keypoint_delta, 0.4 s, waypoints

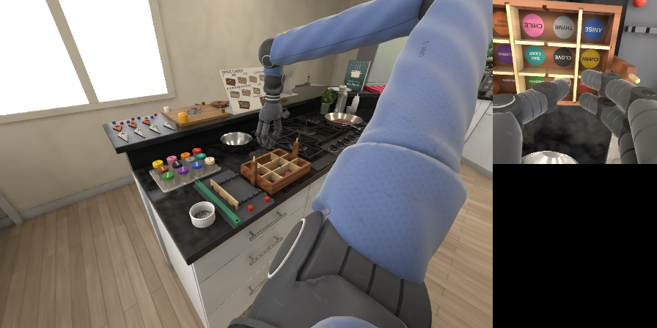R 100 363 776, -2 100 -1, -77 -2 -64, 12, tips 0 -18 176, 15 16 178, -15 16 178. Base. Head -59 31. Camera 544, 0 52 85, 100 0 0

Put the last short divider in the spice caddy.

R387492407496500498503500504t500500500i500500500m500500500 B500500500
